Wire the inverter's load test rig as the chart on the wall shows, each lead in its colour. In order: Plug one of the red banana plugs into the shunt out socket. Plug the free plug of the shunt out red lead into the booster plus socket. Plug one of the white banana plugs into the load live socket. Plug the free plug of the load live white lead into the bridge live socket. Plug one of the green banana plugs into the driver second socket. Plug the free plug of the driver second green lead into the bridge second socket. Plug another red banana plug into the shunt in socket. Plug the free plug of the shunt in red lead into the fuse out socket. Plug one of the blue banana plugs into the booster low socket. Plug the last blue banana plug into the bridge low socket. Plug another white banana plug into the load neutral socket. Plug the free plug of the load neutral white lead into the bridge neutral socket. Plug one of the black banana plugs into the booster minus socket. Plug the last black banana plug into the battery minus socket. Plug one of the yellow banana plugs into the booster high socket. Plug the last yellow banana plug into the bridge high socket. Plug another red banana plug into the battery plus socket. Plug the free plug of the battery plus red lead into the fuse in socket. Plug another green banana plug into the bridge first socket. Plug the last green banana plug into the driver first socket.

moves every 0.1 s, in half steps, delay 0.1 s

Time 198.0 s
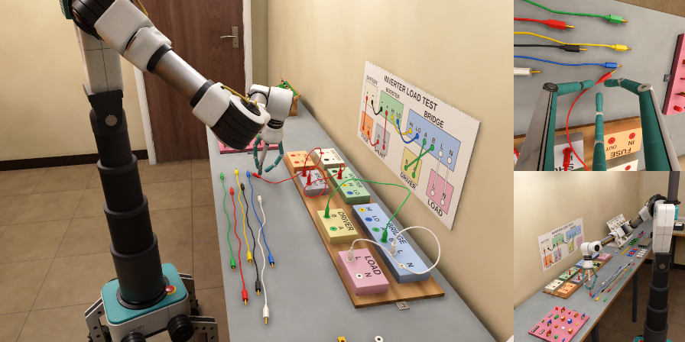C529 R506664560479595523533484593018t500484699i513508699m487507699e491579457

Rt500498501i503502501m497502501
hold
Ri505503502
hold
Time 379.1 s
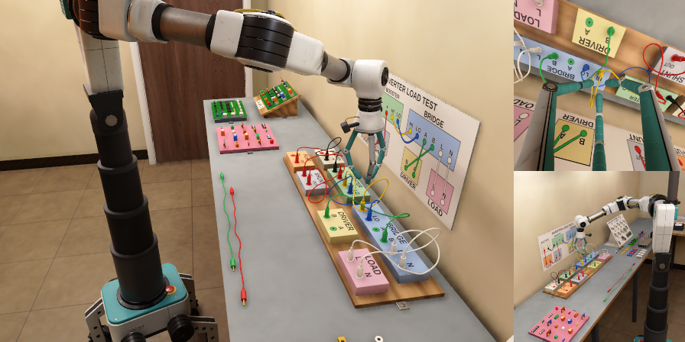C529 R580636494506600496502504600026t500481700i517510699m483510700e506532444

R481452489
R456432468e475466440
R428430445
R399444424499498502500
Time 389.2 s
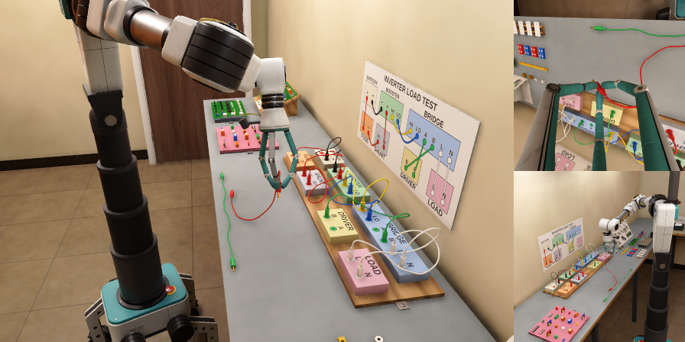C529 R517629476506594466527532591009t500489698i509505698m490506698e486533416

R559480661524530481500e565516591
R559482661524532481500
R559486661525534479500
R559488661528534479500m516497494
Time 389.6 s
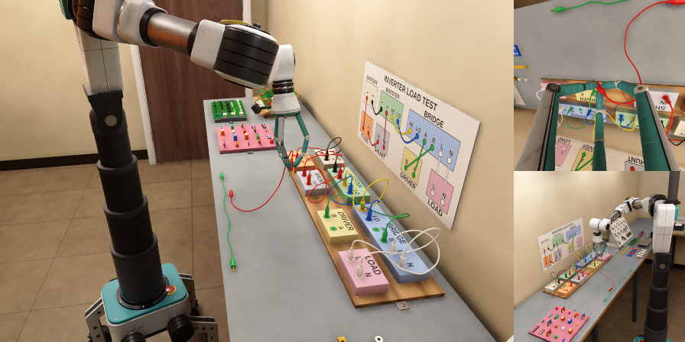C529 R527627501510596476544518588009t500488698i509505698m490506698e498536430

R559490661529536477500
R557490660529538477500
R557490660530540476500e533522598
R557490660532542474500t500501500
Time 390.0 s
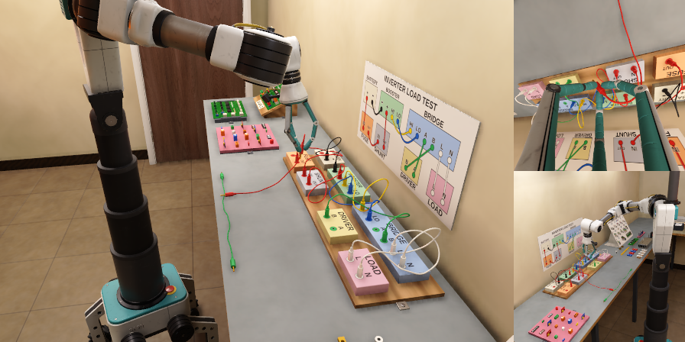C529 R538626527518598487561499579009t500488698i509505698m490506698e505540446

R557492660533542473500
R556492661534544471500
R554494660536546470500
R553494661537550471500
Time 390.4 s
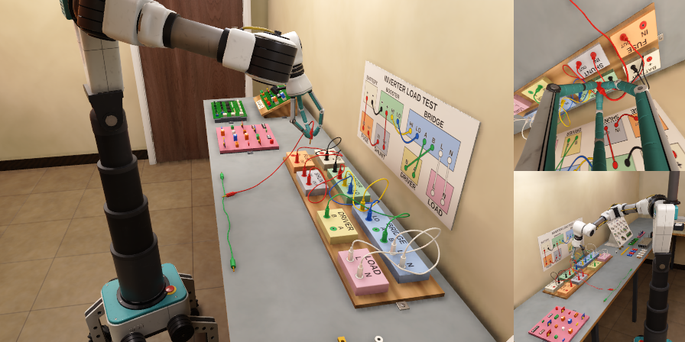C529 R548625552530596498576478561009t500488698i509505698m490506698e509544462

R554500660538550470500e498542618
R553510659538550470500t500508497i487493495m513492495
R549542645534544471500
R540574624529538475500i487493495
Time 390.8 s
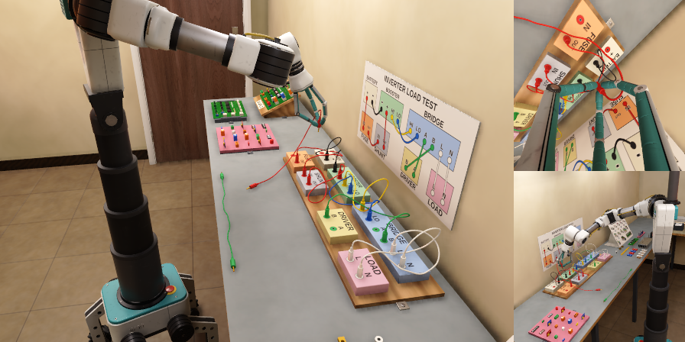C529 R558625577544589506584456532008t500489698i509505698m490505698e509551481

R528600588522528480500
R515608554516520484500t500506498e462566565
R507600526
R503584513
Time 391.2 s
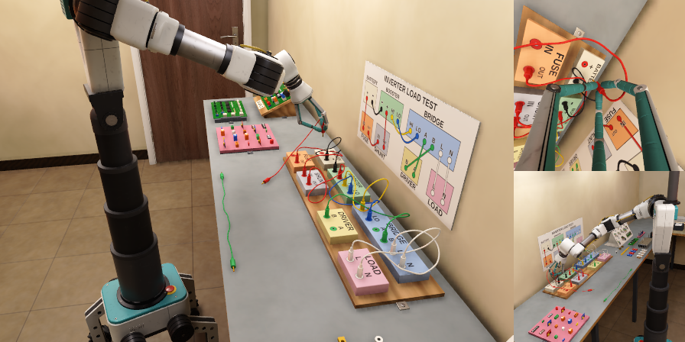C529 R563640592554584508583445513008t500489698i509504698m490505698e504561498

R499566507
R499550504
R497536503
R497524503
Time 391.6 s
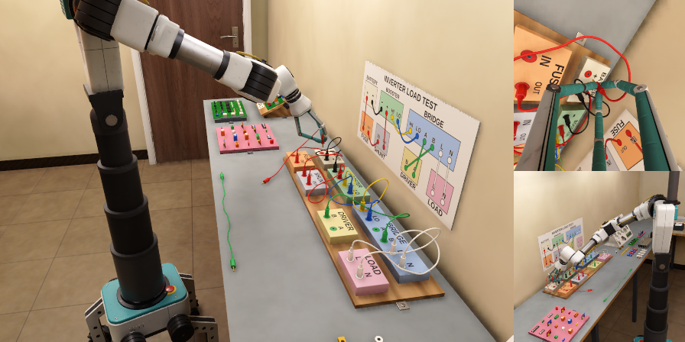C529 R564650593555583508582444512008t500489698i509504698m490504698e500567501

R499514502
hold
hold
hold
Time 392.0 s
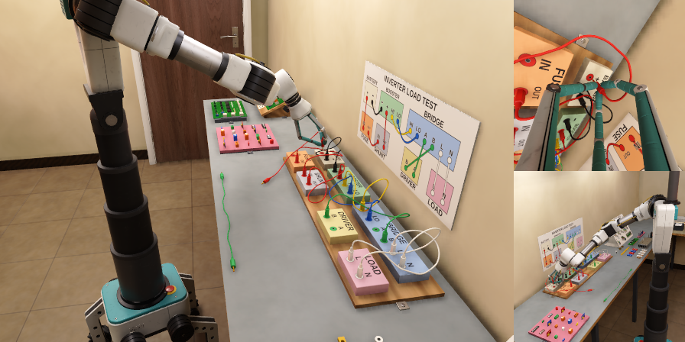C529 R564653593555583508582444512008t500489698i509504698m490504698e499569503

hold
hold
hold
R496496499
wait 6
R497502500500500503500
R496506502501500506500
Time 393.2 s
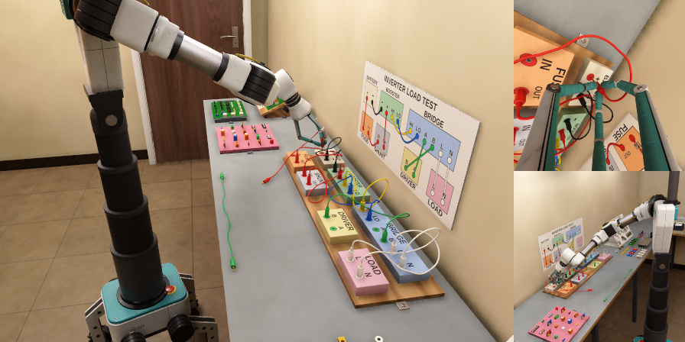C529 R564653593555583508582444512008t500489698i509504698m490504698e499569502

R496510502
R496510502501502506500
R500510500
R500508500
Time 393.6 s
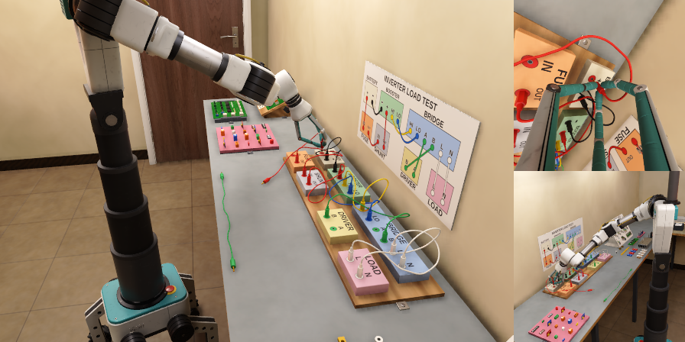C529 R564655593553584508584446511008t500489698i509504698m490504698e499569503

R500508500
R497506500500500503500
R502502501497500516500
R504498501496500530500
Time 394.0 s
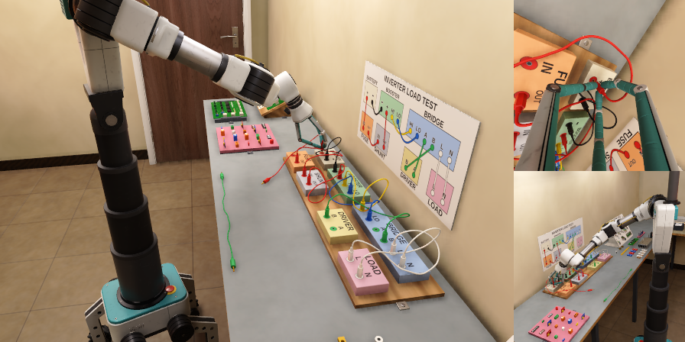C529 R564656593552585508584447511008t500489698i509504698m490504698e498570504

R510496503493500543500e505458554
R509496502493500546500
R505494504493498536500
hold
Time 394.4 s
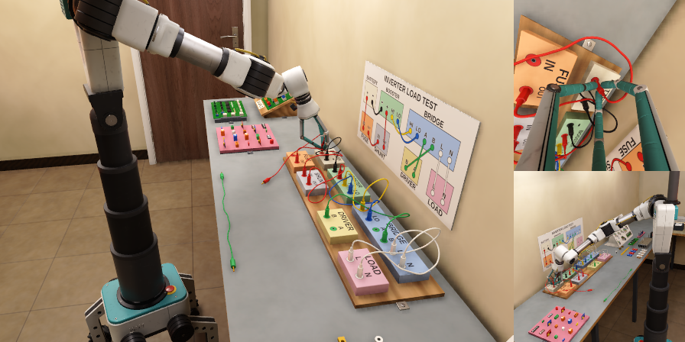C529 R565657593536593506592464512008t500490698i509504698m490504698e499565510

hold
R496498499500500503500
hold
R497498500
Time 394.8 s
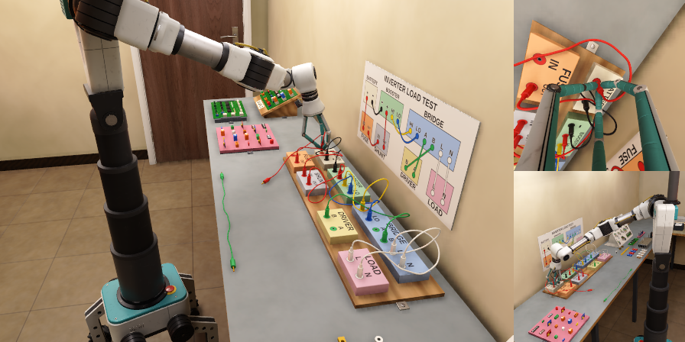C529 R564657593527596504595473513008t500490697i509504698m490504698e499563514

Rt500509497i483492494m517492494
R496500502t500519492i471485486m529485486
R494502501t500527488i463480479m538480479
R494506501t500527488i462479478m538479478
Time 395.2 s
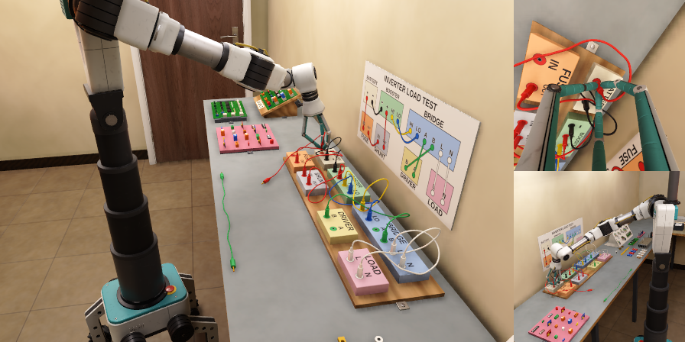C529 R564657593527596505595473513006t500490697i508504698m491504698e499563513

R494512501
R496520499
R497528500
R497530500
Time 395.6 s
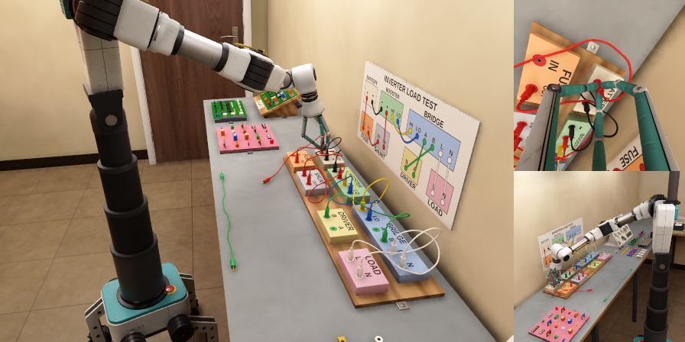C529 R564658593527596505595473513005t500492696i508504698m491504698e498563514

R496530499
R496530499
hold
hold
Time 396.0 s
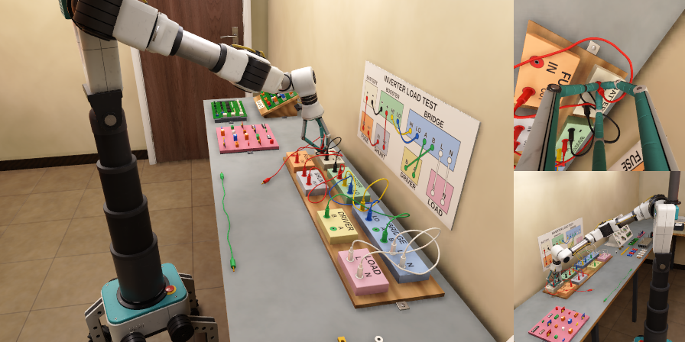C529 R564660593527596505595472513005t500493696i508505698m491505698e497564516

hold
R497512500t500524490m538479479
R497502500t500516494i473484486m528484486
R497498500t500501500i493495496m508495496
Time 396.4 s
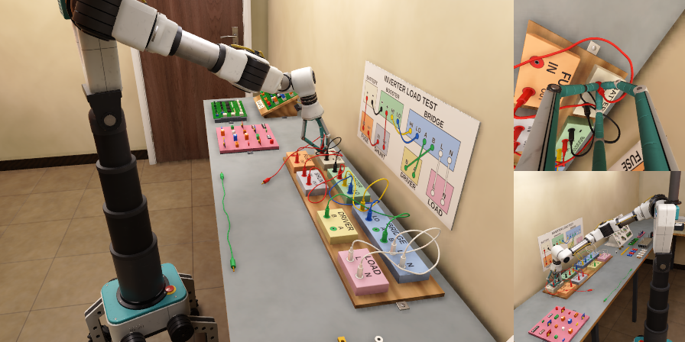C529 R564660593528596505595472513005t500493696i508505698m491505698e497565516

R496496499t500489503i507504501m494504501
R496496499t500488503i509505501m492505501
Rt500488503i510506502m492506502
Rt500496501i505503501m495503501
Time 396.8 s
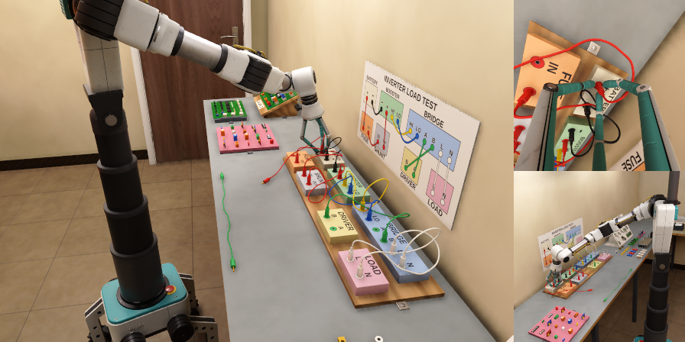C529 R564660594527596505595473513022t500482699i514508699m485508699e497564515

Rm499501500
Rt500502500i499500500
Rm501499500
R497496500
hold
R497488500
R497474500
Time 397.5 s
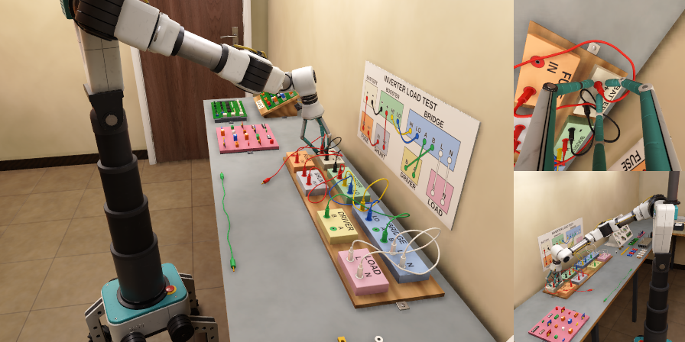C529 R564660593527596505595473513026t500481700i517510699m483510699e498564515

R497454500
R497434500
R497424500e524466481
R497420500e524462481
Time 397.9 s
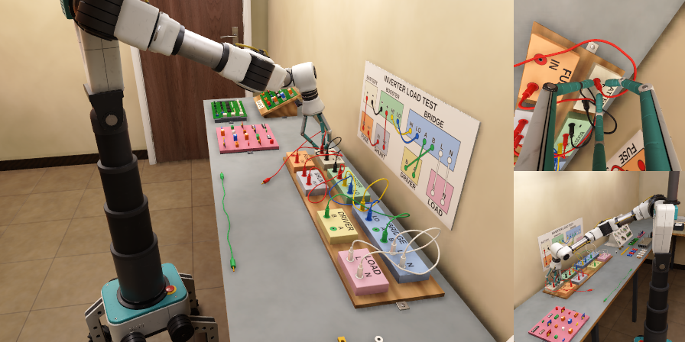C529 R564655593527596505595473513026t500481700i517510699m483510699e499563512

R497430500
R496442499
R497458500
hold
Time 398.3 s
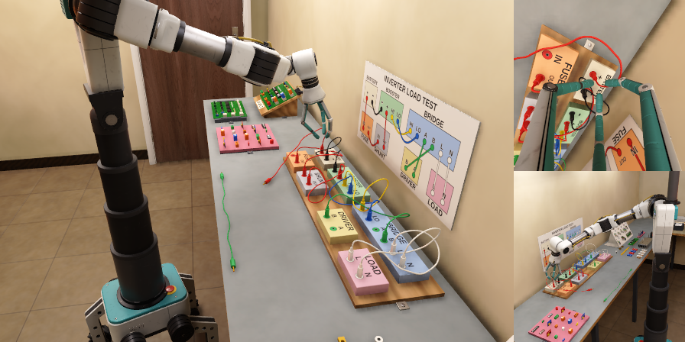C529 R564644593527596505595473513026t500481700i517510699m483510699e503557509

hold
hold
hold
hold
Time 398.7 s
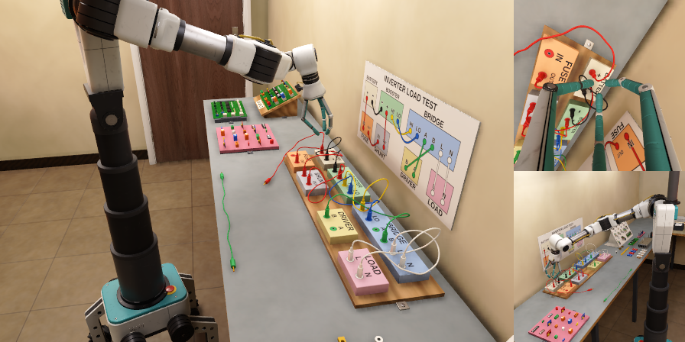C529 R564641593527596505595473513026t500481700i517510699m483510699e503556509

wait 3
R493474496
R485450493
R465420479499498502500
R443408463496492505500e529466433
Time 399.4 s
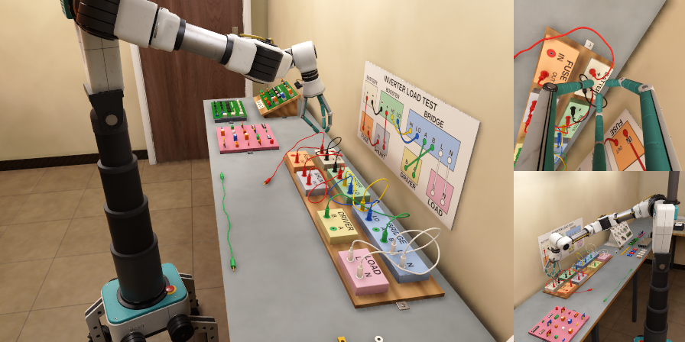C529 R563637593527596505595473513026t500481700i517510699m483510699e504555507

R411418441490478515500e529466418
R385440425485466524500e525470414
R369466414480454530500
R361492410478448536500
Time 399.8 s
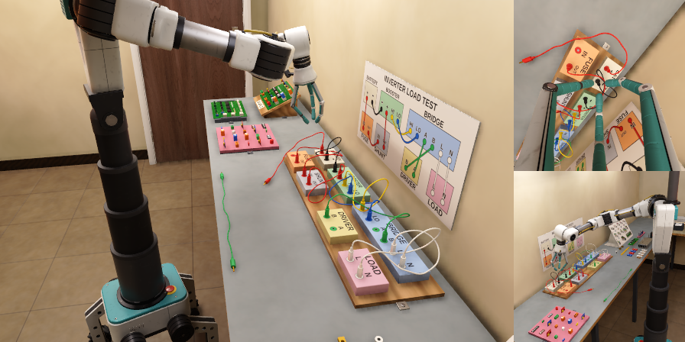C529 R552626586522598504595478522026t500481700i517510699m483510699e509551496

R364522413476446538500
R372556419475444539500
R392594433475444539500e491530489
R414622450476446538500
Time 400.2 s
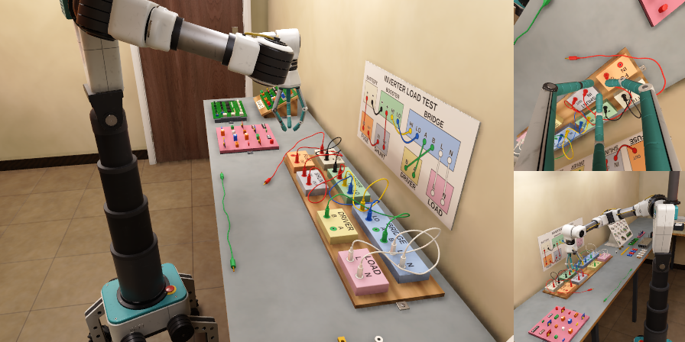C529 R528630570501600494585502552026t500481700i517510699m483510699e509551485

R440634466478448536500
R458630478479454532500
R469610484484462526500
R475590489487472518500
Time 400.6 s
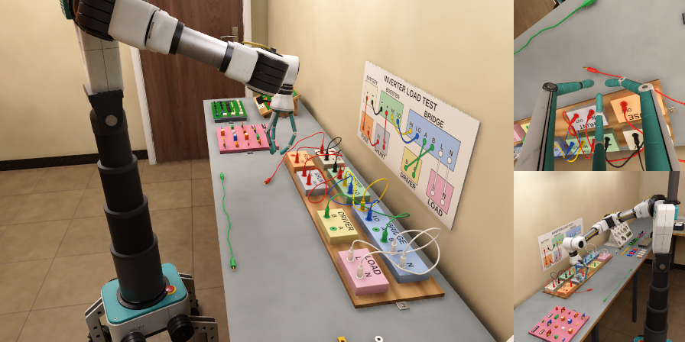C529 R518650564486597481566524572026t500481700i517510699m483510699e507558489

R481568489
R485552493
R490538494499496502500
R490528497500498500500
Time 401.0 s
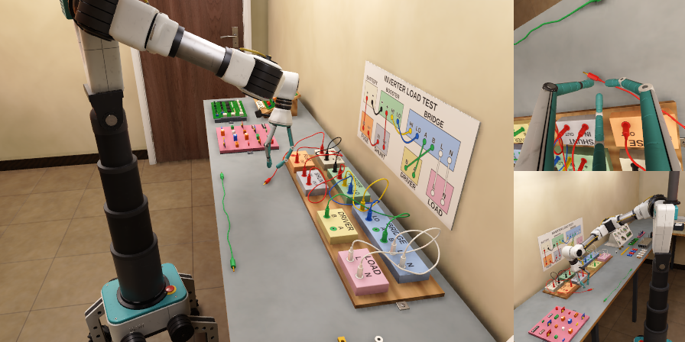C529 R515661562482595475557531576026t500481700i517510699m483510699e503563495

hold
hold
hold
hold
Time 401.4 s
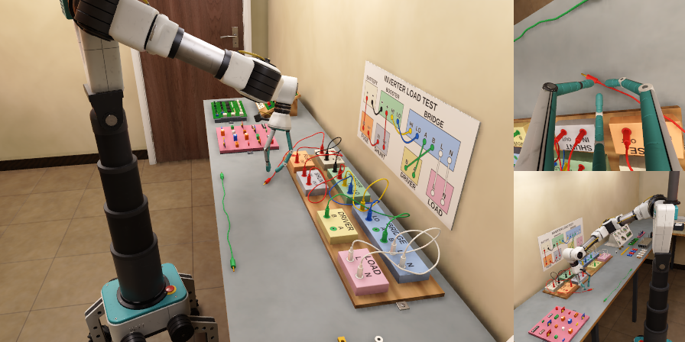C529 R514664561482595475556531577026t500481700i517510699m483510699e502565496

Rt500501500i499499500m502499500
R497498500t500506498i493496498m507496498
Rt500501500i499499500m501499500
hold
Rm497502501
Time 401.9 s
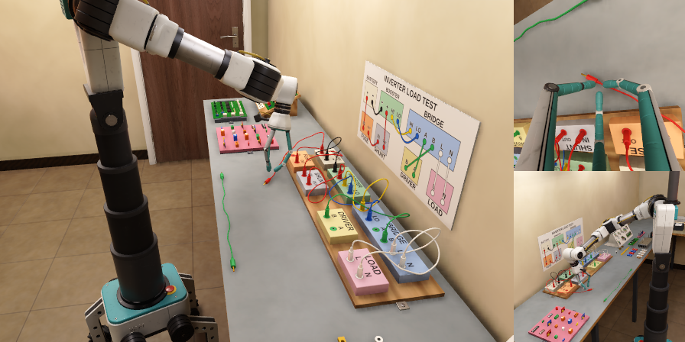C529 R514664561482595475556531577018t500484699i513508699m487507699e502565496

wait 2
R494504492500494500500
R489510485500488500500
R484518476500482500500
R482522475500480500500
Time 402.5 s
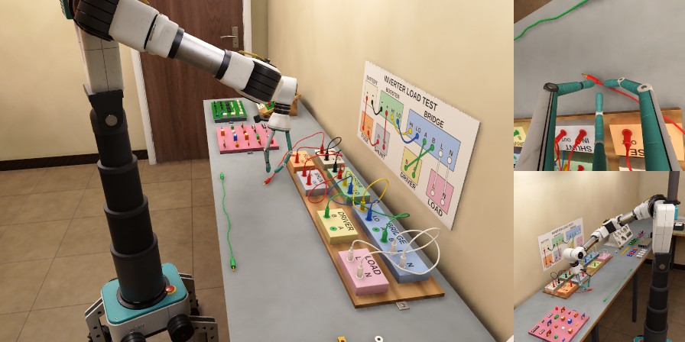C529 R514664560482595475555531578022t500482700i515509699m485509699e502565495

R482522477500482500500e499504486
R486522483500486500500e499504492
R492518491
R495516496
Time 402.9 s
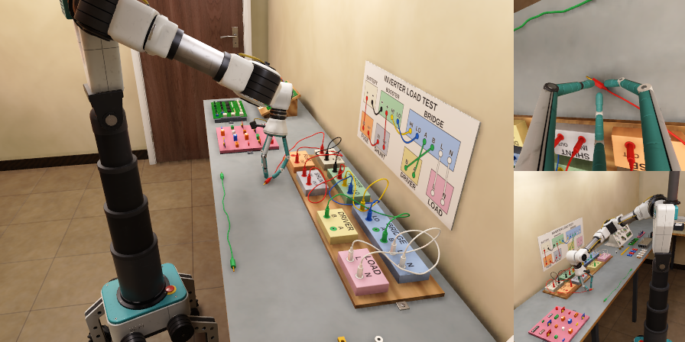C529 R512668557485595473547531583022t500482700i515509699m485509699e502566493

R497514497
R496512499
R492508494
R490506487
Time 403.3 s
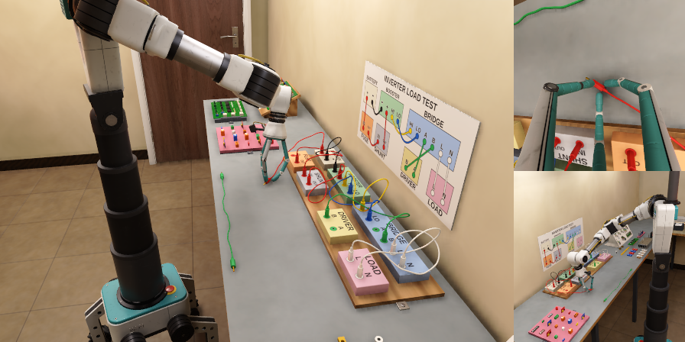C529 R512671556485595473545531584023t500482700i515509699m485509699e502567493

R490504487
hold
hold
hold
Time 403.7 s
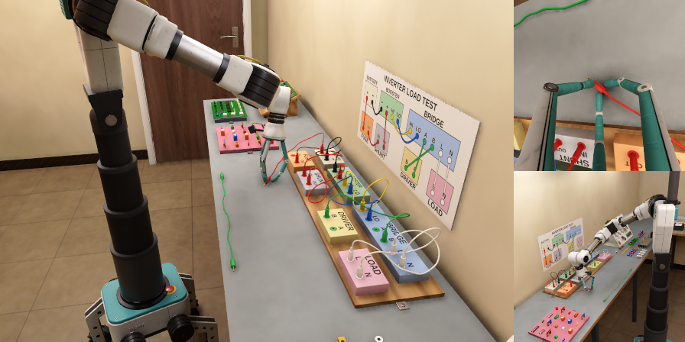C529 R511671555485595473545531584022t500483699i515509699m485509699e502567491

hold
Rt500498501
hold
R495506496492500504500i496498500m504498500
R497510497481500510500
R497512497470500517500i496498500m504498500
R496512499466500519500i497498500m503498500
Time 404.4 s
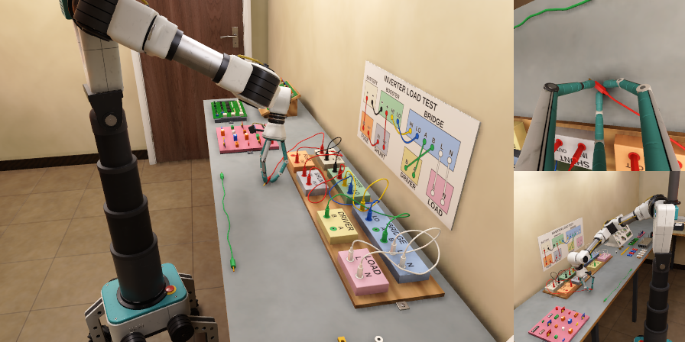C529 R511671554484594470545534583017t500483699i512507699m488507699e501568494

R494512498472500515500t500499500i501501501m503498501
R493508496481500510500t500507498i495499499m505499499
Rt500516495i487495495m514495495
Rt500522492i477489490m523491489
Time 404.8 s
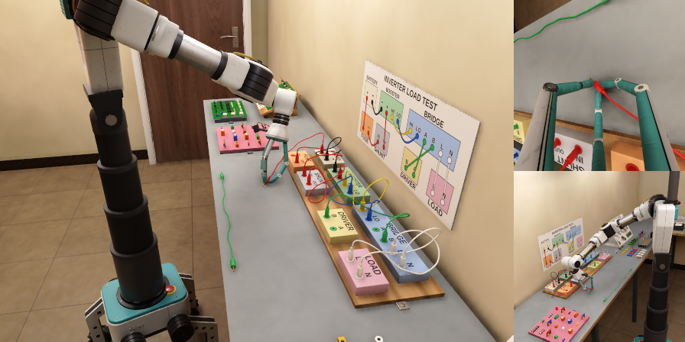C529 R511671554476587456541550576014t500482699i511504698m489503699e498569507

R494502495t500519493i477488490m524489489
R495498496t500517494i477488490
R495488496t500515495i477487489
R497478497
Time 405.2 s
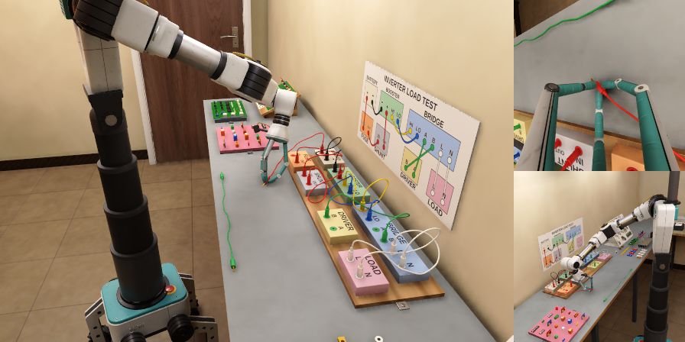C529 R510671553475586455541552575009t500488697i510505698m491505698e497569509

R496466499i476487489m524488489
R497454500
R497458500i475489489m524489489
R497470500
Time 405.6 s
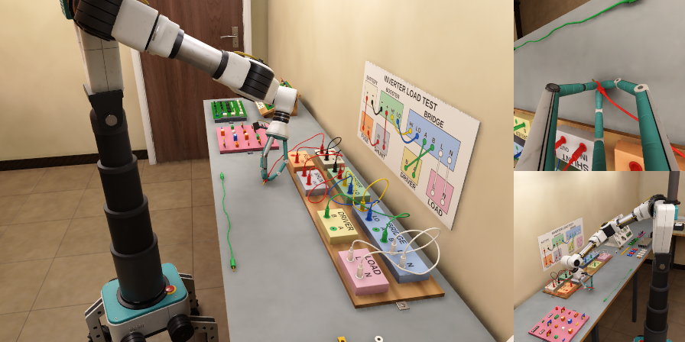C529 R510668553475586455541551575008t500489697i510504698m491504698e499567506

hold
hold
Rt500512496i475490489m525490489
hold
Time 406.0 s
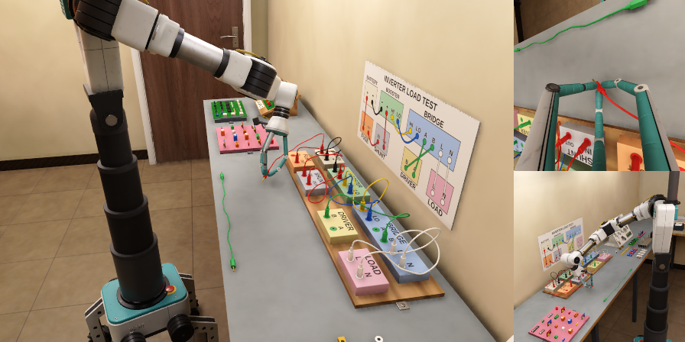C529 R510664553475586455541551575008t500489697i510504698m491504698e500566505

hold
R499482504501502498500t500509497i479493491m521493491
R502458510504504493500t500507498i481494493m519494492e517474486
R505432512511514483500t500506499i482495494m517495493
R507416514521524468500t500505499i483496494m516496494
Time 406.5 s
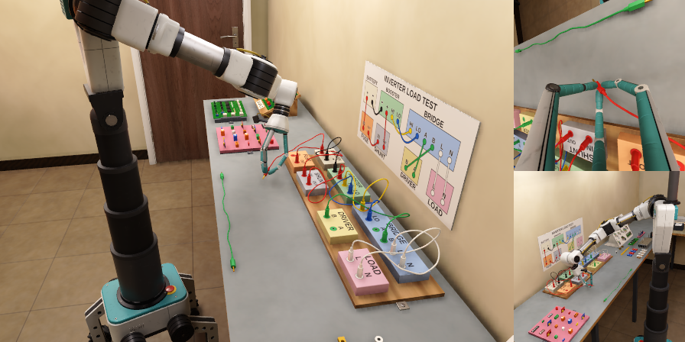C529 R510661554476587456542550575008t500489697i510505698m491505698e501565504

R505410509530534458500t500504499i484496494
R504408508535540451500t500503499m515496494
R503410513537542450500i485496494
R505410519538544448500i485496495m515497495
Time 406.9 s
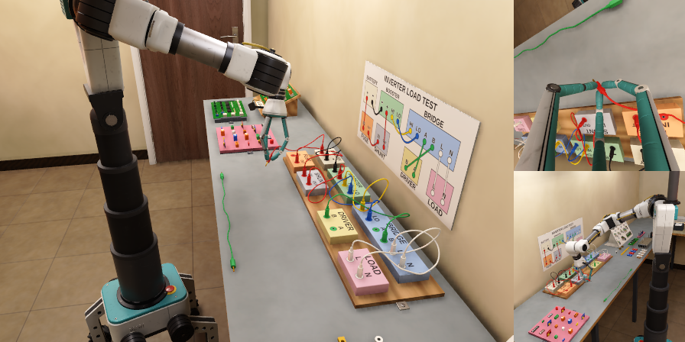C529 R513649556490596473564527572009t500489698i510506698m491505698e506559490

R513412532538544448500t500502499
R520416545538544448500
R532428561538542448500i484496494m516496494e502494486
R544444578536542447500t500501500
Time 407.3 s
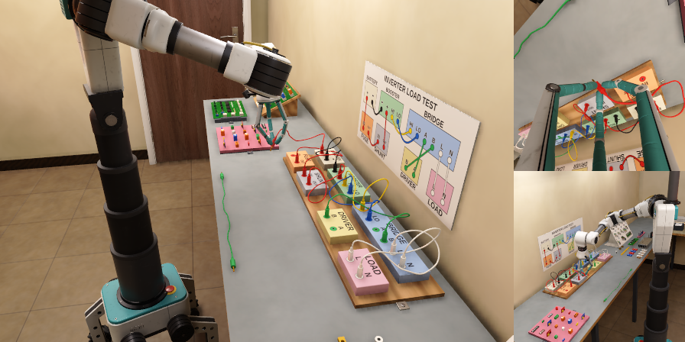C529 R516637561511599490580497560009t500489697i510506698m491506698e508556477

R556472596536542447500
R562504609536544447500
R559542604535540451500
R549574588532534456500e463570563
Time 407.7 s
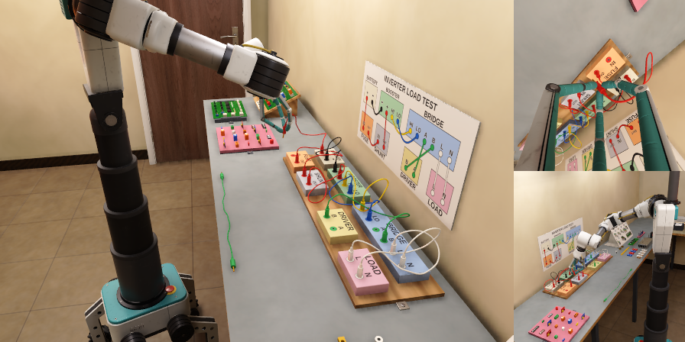C529 R528631578540591504586461533009t500488698i510506698m491506698e507558483

R533590561524524465500i484497494e463566547
R519592537515514476500t500501500e467554530
R510580519509508486500e473542519
R505566509
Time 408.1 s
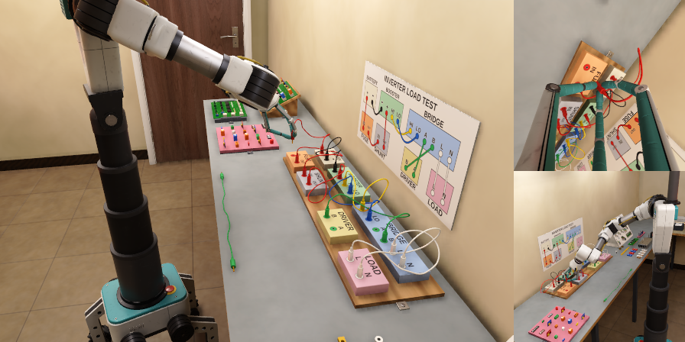C529 R535644588557582508581443515009t500488698i510506698m491506698e501568492

R503548505
R499536504
R497522503
hold
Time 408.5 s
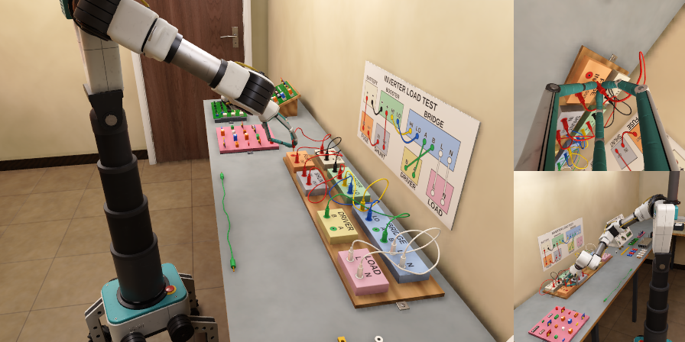C529 R536652589558581508580441514009t500488698i510506698m491506698e498573494

hold
hold
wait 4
R497504500
R496508499502500501500
